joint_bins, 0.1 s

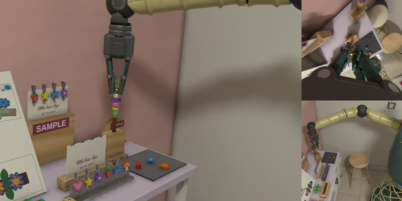R joints 105 -8 64 51 120 79 83, 877 244 217, 0 0 -100, -49 -87 0, 13. Torso joints 632. Camera -65 674 435, 84 -49 -24, -48 -87 8

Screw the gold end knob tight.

130 128 124 129 132 126 169 20 128
